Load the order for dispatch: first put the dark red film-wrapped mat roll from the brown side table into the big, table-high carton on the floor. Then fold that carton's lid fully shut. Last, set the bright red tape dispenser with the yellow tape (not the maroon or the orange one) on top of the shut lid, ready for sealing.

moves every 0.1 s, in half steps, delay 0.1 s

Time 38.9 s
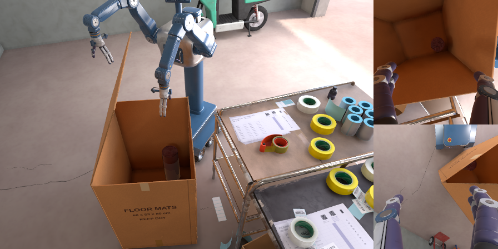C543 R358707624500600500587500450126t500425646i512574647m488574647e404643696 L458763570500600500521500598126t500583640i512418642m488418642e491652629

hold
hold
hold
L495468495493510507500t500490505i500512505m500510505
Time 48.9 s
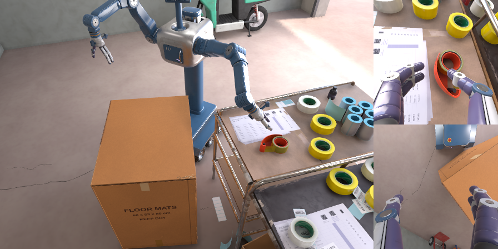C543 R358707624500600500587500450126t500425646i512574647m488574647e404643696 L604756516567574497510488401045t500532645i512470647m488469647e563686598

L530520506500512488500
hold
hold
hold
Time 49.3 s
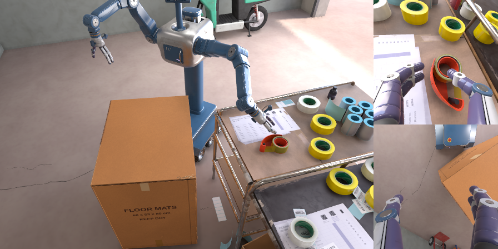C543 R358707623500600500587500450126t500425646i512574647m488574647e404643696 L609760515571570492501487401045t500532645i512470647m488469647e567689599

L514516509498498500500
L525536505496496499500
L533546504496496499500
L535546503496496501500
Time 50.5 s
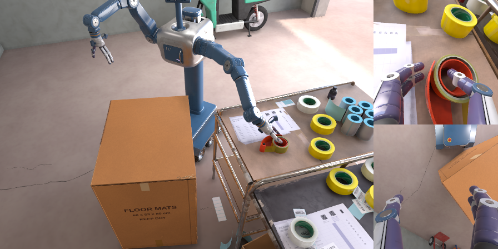C543 R358707624500600500587500450126t500425646i512574647m488574647e404643696 L620777512572569491504483402045t500531645i512470647m488469647e562704593

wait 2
Lt500496501i500506500m500505500
hold
Lt500495500i500506500m500505500
Lt500494500i500506500m500505500
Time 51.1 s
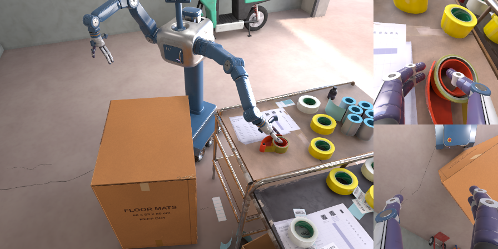C543 R358707624500600500587500450126t500425646i512574647m488574647e404643696 L620777513572569491504483402039t500529646i512473647m488473647e562703593

Lt500494500i500506500m500505500
Lt500495500i500506500m500505500
Lt500494500i500506500m500502500
Lt500494500i500506500m500499500
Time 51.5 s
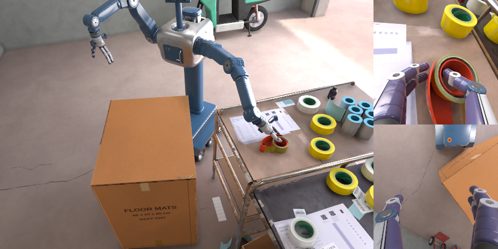C543 R358707624500600500587500450126t500425646i512574647m488574647e404643696 L620777513572569491504483402026t500522646i512480647m488478647e562703593

Lt500499500i500506500
Li500506500
Lt500494498i500504498m500505499
Lt500483494i500510496m500512497
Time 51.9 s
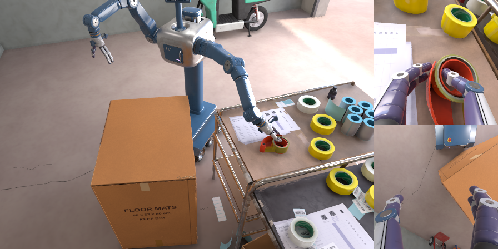C543 R358707624500600500587500450126t500425646i512574647m488574647e404643696 L620777513572569491504483402022t500520646i512485648m488477647e562703593

Lt500475489i500515492m500518494
Lt500476489i500517492m500518494
Lt500476489i500519492
Lt500477489
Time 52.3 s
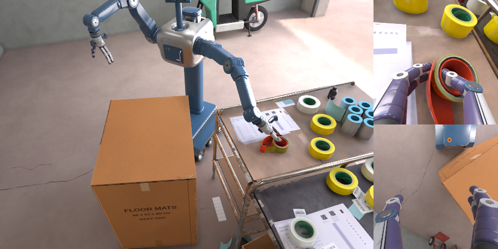C543 R358707624500600500587500450126t500425646i512574647m488574647e404643696 L620777513572569491504483402017t500517645i512486647m488479646e562703593

hold
hold
L497474515
L485454517502498500500
L461446520502500500500
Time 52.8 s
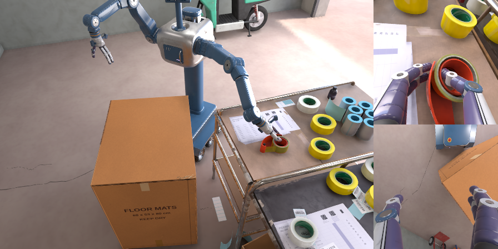C543 R358707623500600500587500450126t500425646i512574647m488574647e404643696 L620776513572569491504483402017t500517645i512486647m488480646e563702593

L437446521
L417458523500502500500
L403472524500502500500
L399484524
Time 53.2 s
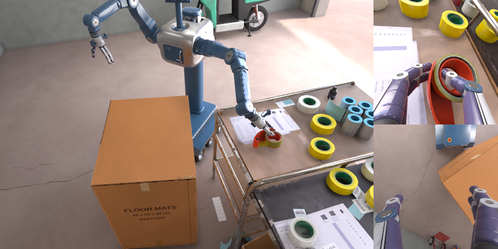C543 R358707624500600500587500450126t500425646i512574647m488574647e404643696 L606766514571569490503484401017t500517645i512486647m488480646e564691597

L399492524500502500500
L396498523
L398500522500502500500
L396500521
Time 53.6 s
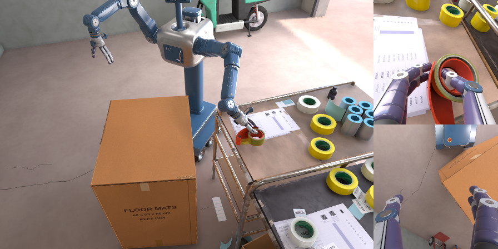C543 R358707624500600500587500450126t500425646i512574647m488574647e404643696 L583765516572569488500483401017t500517645i512486647m488480646e556683596

L396500521502502502500
L392498520502504502500
L394496519500504502500
L392496520500504502500
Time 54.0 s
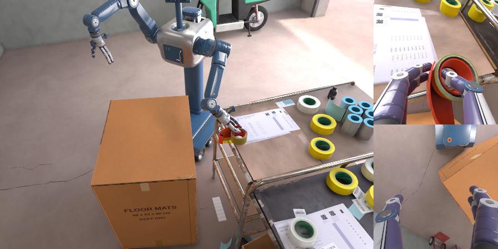C543 R358707623500600500587500450126t500425646i512574647m488574647e404643696 L560765519572569487498483401017t500517645i512486647m488480646e540678594

L394494519500504502500
L394492519500504502500
L392490520500504502500
L392488520500504502500
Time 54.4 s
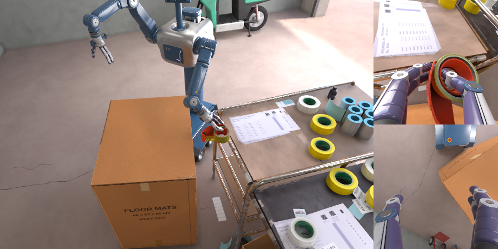C543 R358707623500600500587500450126t500425646i512574647m488574647e404643696 L536763522571569484494483402017t500517645i512486647m488480646e522674595

L392486520498506502500
L392488520500506502500
L394486519500504502500m500518493
L394488519500506502500
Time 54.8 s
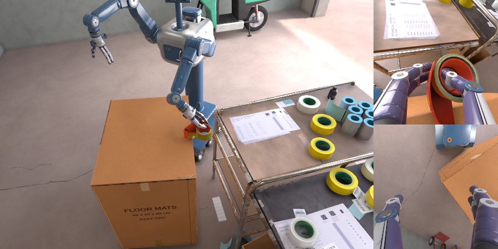C543 R358707624500600500587500450126t500425646i512574647m488574647e404643696 L513761525570569482491483402017t500517645i512486647m488480646e504674600

L394492519500506502500
L396498521500506502500
L402504520500506502500
L414512519
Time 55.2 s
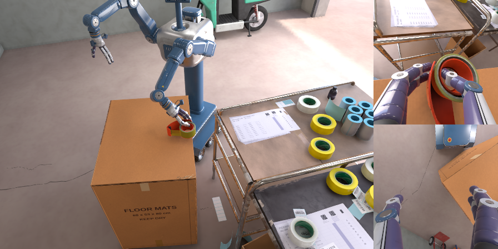C543 R358707624500600500587500450126t500425646i512574647m488574647e404643696 L490759527570569479487483402017t500517645i512486647m488480646e489679604

L434518517500504502500
L454522513
L472526512
L488528513
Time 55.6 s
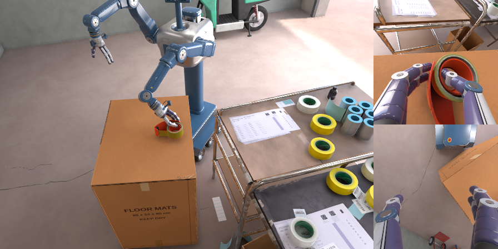C543 R358707624500600500587500450126t500425646i512574647m488574647e404643696 L474762529569569478485484403017t500517645i512486647m488480646e480688606

L498522511500502500500
L502512508
hold
L505500507498502502500
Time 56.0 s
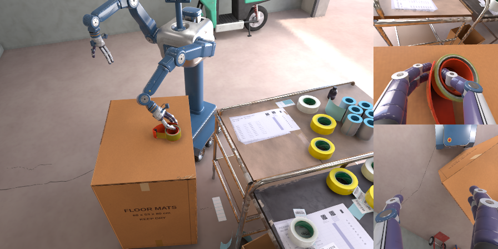C543 R358707624500600500587500450126t500425646i512574647m488574647e404642696 L471767530569569478484484403017t500517645i512486647m488480646e478693606

hold
L506500509500500500500
hold
hold
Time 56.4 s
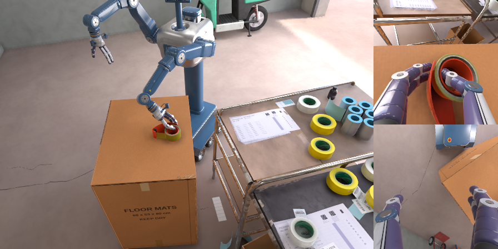C543 R358707624500600500587500450126t500425646i512574647m488574647e404643696 L471767530568569477484483403017t500517645i512486647m488480646e478693606

Lt500482492i500514494m500514495
L508502509t500494498i500505499m500505499
Lt500501500i500499500m500499500
Lt500503500i500497500m500497500
Lt500504500i500495500m500495500
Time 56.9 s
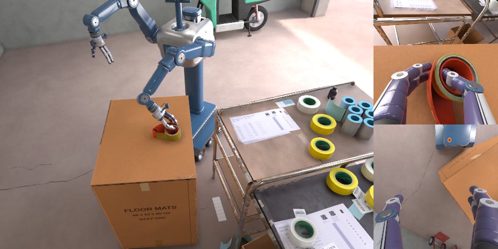C543 R358707624500600500587500450126t500425646i512574647m488574647e404643696 L471767530568569477484483403020t500519646i512485647m488479646e478693606

Lt500512499i500484499m500487500
Lt500511500i500487500m500490501
Lt500507500i500492500m500497500
Lm500502500
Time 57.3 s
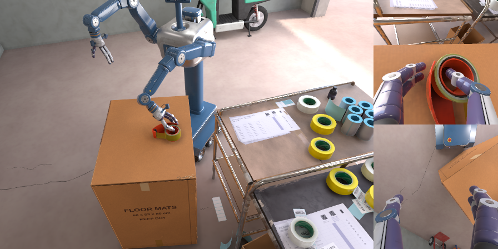C543 R358707624500600500587500450126t500425646i512574647m488574647e404643696 L471768530568569477484483403043t500530645i512472647m488468647e479693606

hold
hold
hold
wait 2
L506496511
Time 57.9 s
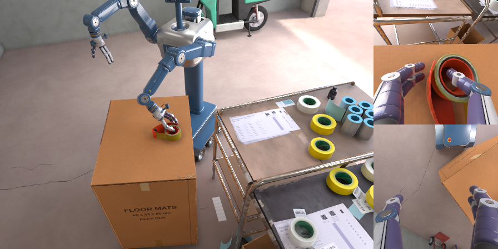C543 R358707624500600500587500450126t500425646i512574647m488574647e404643696 L471768530568569477484483403042t500530646i512471647m488471647e479693606

L500482512
L495466513
L491450516502500498500
L490440520
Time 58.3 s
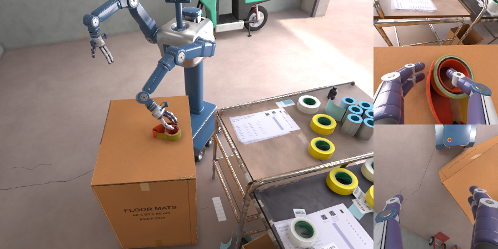C543 R358707623500600500587500450126t500425646i512574647m488574647e404643696 L470764530568569477484483403042t500530646i512471647m488471647e478691607

L490430522
L490428522
L494438522
L500454520504500497500
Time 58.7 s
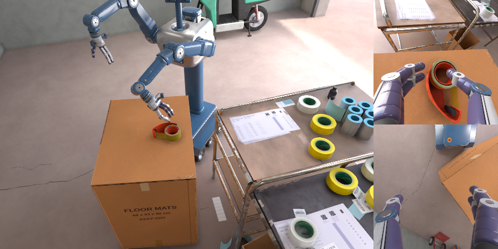C543 R358707624500600500587500450126t500425646i512574647m488574647e404643696 L465748531568569477484483403042t500530646i512471647m488471647e477686610

L508478519
hold
hold
hold
